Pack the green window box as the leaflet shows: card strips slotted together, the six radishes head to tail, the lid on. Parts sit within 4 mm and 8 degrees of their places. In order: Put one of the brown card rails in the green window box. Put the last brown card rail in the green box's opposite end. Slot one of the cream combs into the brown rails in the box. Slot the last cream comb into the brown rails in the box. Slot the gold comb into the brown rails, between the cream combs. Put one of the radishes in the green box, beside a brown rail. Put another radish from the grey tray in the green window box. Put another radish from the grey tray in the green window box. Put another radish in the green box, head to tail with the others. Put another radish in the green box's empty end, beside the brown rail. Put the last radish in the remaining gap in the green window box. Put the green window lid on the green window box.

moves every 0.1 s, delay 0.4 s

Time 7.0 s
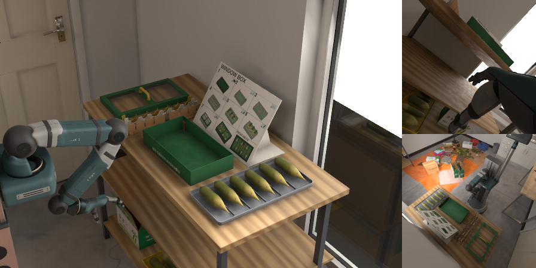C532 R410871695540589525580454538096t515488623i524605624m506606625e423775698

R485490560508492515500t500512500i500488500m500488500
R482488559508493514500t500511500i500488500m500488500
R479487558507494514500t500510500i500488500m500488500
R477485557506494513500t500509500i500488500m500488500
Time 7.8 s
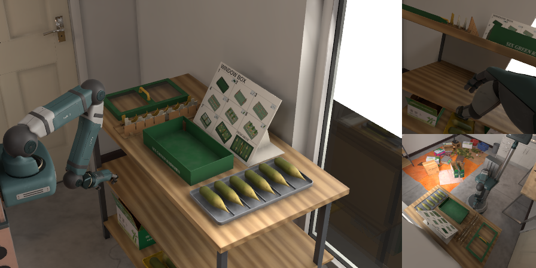C532 R399865739498587549586476546040t515518624i524572626m506575625e399747726

R471476551505496509500t500502499i500498499m500498499
R471475550505496509500t501509497i499495498m500496498
R470473548506496508500t500502500i499500500m500499500
R469471546506496507500i500502501
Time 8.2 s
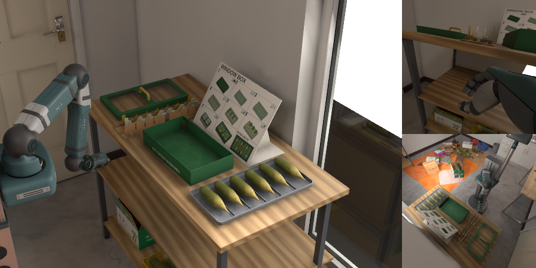C532 R389857762481581555585486551020t515529625i524563626m506565626e384734732

R468469544506496507500
R468468543506496507500m500501500
R468468543506496507500
R468466540506496507500
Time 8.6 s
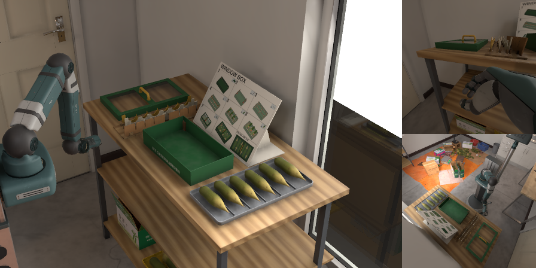C532 R376847784467573560583492555010t516534623i523559624m506561624e370724732

R467463537506496507500
R466460535506496506500
R465460533506496506500
R465460532506496507500
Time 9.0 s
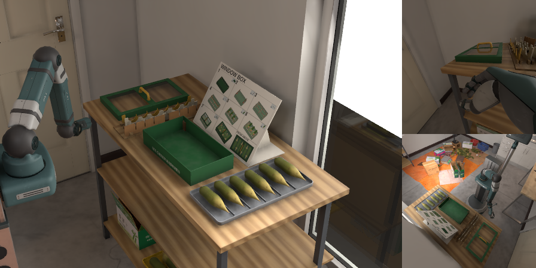C532 R362833803457564563581496559015t515532624i524562626m506562625e360717731

R466460531506497507500
R471464527505497506500
R477472521504498504500
R486484512
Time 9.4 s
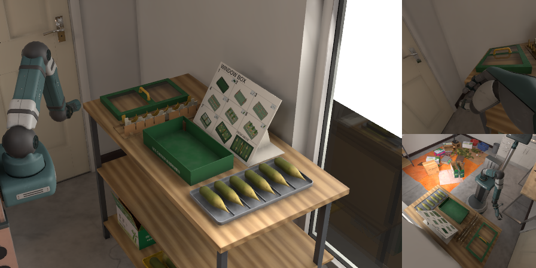C532 R348816818448554566577498563015t515532624i524562626m506562625e352711727

R495494504501500501500
hold
hold
R500501500500500500500
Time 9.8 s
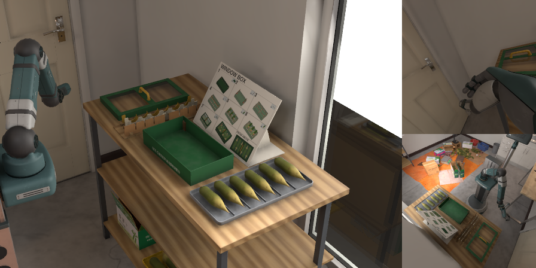C532 R335801830441545567575500566015t515532624i524562626m506562625e347708725

B500500497
B500500490
B500500482
B499500475
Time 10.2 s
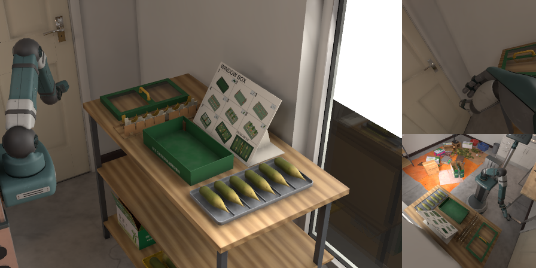C532 R334800831440544567575500567015t515532624i524562626m506562625e347707725

R501499500 B499500468
B499500462
R501500499 B499500455
R501500499 B498500449
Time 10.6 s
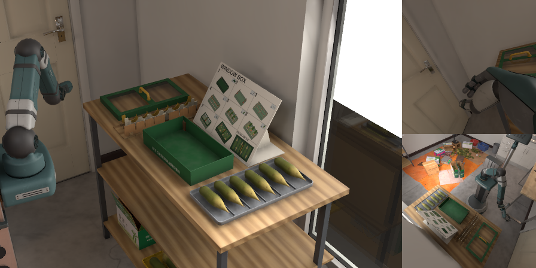C532 R340800831442544569577500564015t515532624i524562626m506562625e348708725

R501500500 B498500444
B499500439
B499500434
R501500499 B498500429
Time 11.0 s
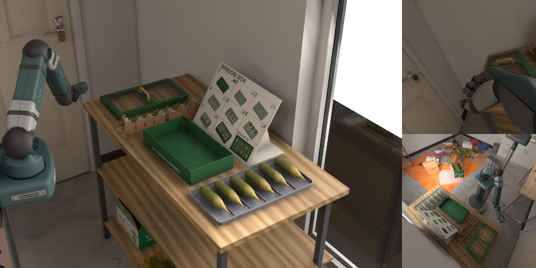C532 R358800829450544575583500556015t515532624i524562626m506562625e356707722

B498500425
R500499499500500500500 B498500421
B498500418
B497500416
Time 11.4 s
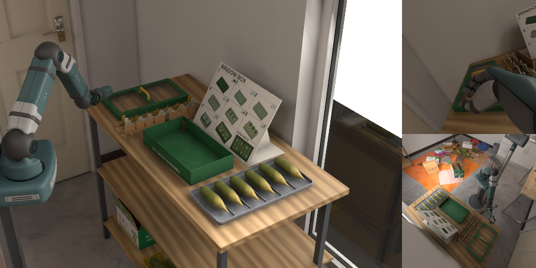C532 R393800821466544583593500538015t515532624i524562626m506562625e368707717

B498500415
B498500414
R501500499 B498500413
B497500413
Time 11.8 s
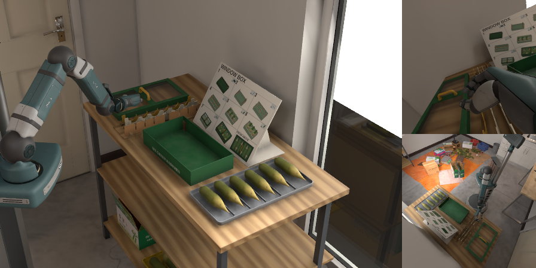C532 R430800802486544589599500515015t515532624i524562626m506562625e381707708

B497500414
B498500415
B498500416
B498500419
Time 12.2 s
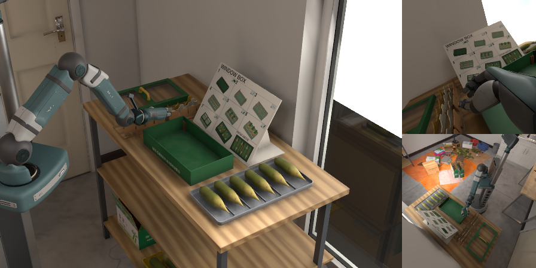C532 R464800773509544589599500490015t515532624i524562626m506562625e393707694

B498500423
B498500427
B498500431
R500500500 B498500436
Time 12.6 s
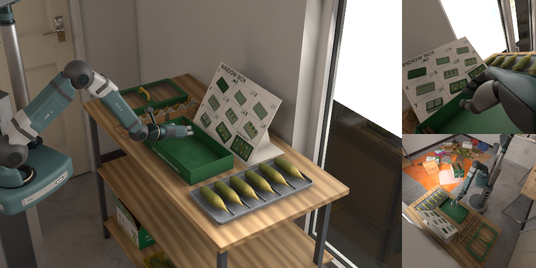C532 R489800737531544584594500465015t515532624i524562626m506562625e400707678

B498500441
B499500446
B499500452
R500500500 B499500459
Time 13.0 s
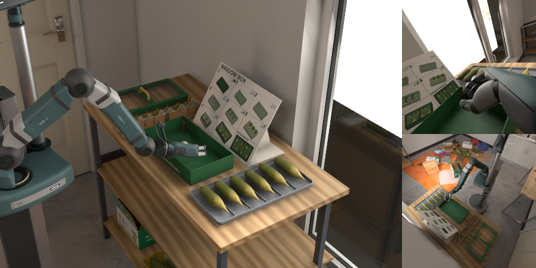C532 R501800706546544577586500448015t515532624i524562626m506562625e404707663

B499500465
B499500471
R500499500 B499500479
B499500486
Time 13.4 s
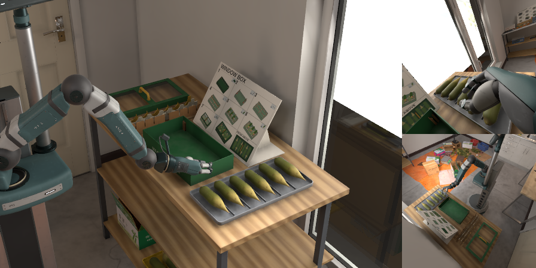C532 R508800676559544568575500434015t515532624i524562626m506562625e404707652

R499500502
B498500498
R500500500 B493500499
B487500498
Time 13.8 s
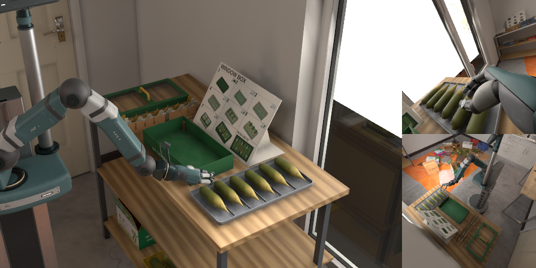C532 R509800663564544563570500429015t515532624i524562626m506562625e404707646

B480500497
B473500496
B466500495
B460500494
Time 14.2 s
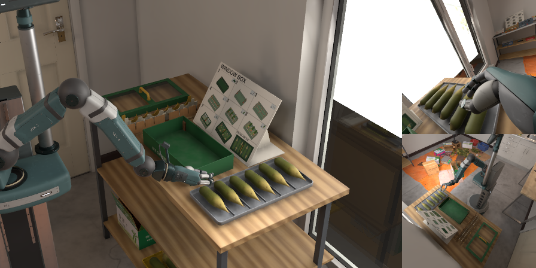C532 R508800662565544563569500428015t515532624i524562626m506562625e403707646

B455500493
B450500492
B445501491
B441501491
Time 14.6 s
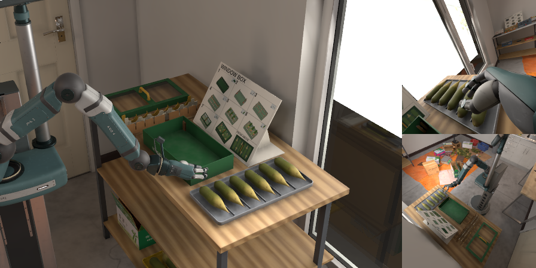C532 R502800672565544562569500427015t515532624i524562626m506562625e398707655

B437501492
B433500493
B430501491
B428501490
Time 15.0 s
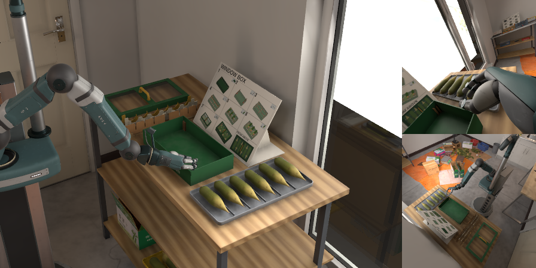C532 R493800687567544560567500425015t515532624i524562626m506562625e388707672

B427501490
B426501491
B425501490
B425501491
